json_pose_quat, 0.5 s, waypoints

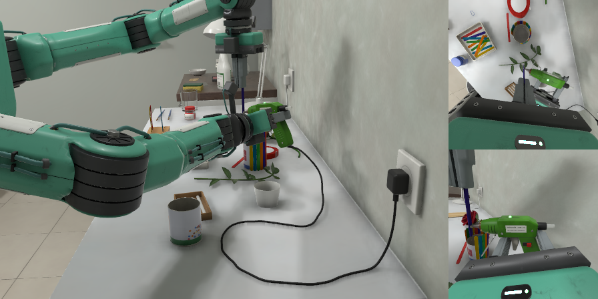R 735 241 181, 68 73 -3, 69 -62 37, 52. L 651 294 262, 1 1 -100, 84 -54 1, 1. Base. Camera 636 -801 438, -3 95 -30, 100 2 -4
{"right": {"position": [0.735, 0.241, 0.181], "rotation": [0.153, -0.593, -0.405, -0.679], "gripper": 0.052}, "left": {"position": [0.651, 0.294, 0.262], "rotation": [0.001, 0.878, 0.478, 0.007], "gripper": 0.001}, "base": [0.000, 0.000, 0.000]}

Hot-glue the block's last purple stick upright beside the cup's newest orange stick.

{"right": {"position": [0.734, 0.241, 0.182], "gripper": 0.055}, "left": {"position": [0.652, 0.294, 0.241], "rotation": [0.002, 0.878, 0.478, 0.007], "gripper": 0.000}}
